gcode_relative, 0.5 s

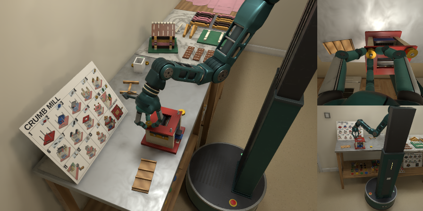R 374 392 993, 0 0 -100, -47 -88 0, 24, tips 0 -19 152, 20 12 152, -16 9 152. Base. Camera 89 965 1700, 28 -67 -69, -92 -39 0

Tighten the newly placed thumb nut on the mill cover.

G91 G1 X0.2 Y-0.3 Z0.5 A0.0 B0.0 C0.5 S31.3
M100 (thumb) 0.0 -5.4 0.3
M100 (index) -0.4 -0.3 0.0
M100 (middle) -4.0 2.0 0.0
